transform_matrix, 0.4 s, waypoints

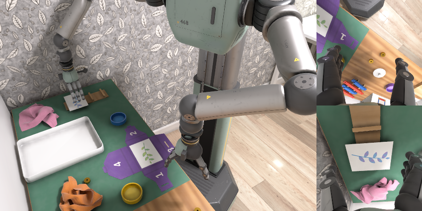R 314 -647 843, 0 0 -100, 40 92 0, 126, tips 0 -89 137, 23 87 138, 0 88 138, -23 87 138. L 430 166 918, 1 -1 -100, -13 99 -1, 126, tips 0 76 145, 23 -74 147, 0 -74 147, -23 -74 147. Base. Camera 951 448 1705, -60 -48 -64, -60 80 -2
right matrix: -0.919 0.395 -0.002 0.314 0.395 0.919 0.004 -0.647 0.003 0.003 -1.000 0.843; gripper: 0.126; thumb: 0.000 -0.089 0.137; index: 0.023 0.087 0.138; middle: 0.000 0.088 0.138; ring: -0.023 0.087 0.138
left matrix: -0.991 -0.132 0.011 0.430 -0.132 0.991 -0.005 0.166 -0.010 -0.006 -1.000 0.918; gripper: 0.126; thumb: 0.000 0.076 0.145; index: 0.023 -0.074 0.147; middle: 0.000 -0.074 0.147; ring: -0.023 -0.074 0.147
base: 0.000 0.000 0.000

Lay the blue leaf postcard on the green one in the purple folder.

right matrix: -0.915 0.404 0.002 0.320 0.404 0.915 -0.004 -0.647 -0.003 -0.003 -1.000 0.785; middle: 0.000 0.087 0.138
left matrix: -0.991 -0.132 0.010 0.431 -0.132 0.991 -0.006 0.166 -0.009 -0.007 -1.000 0.918
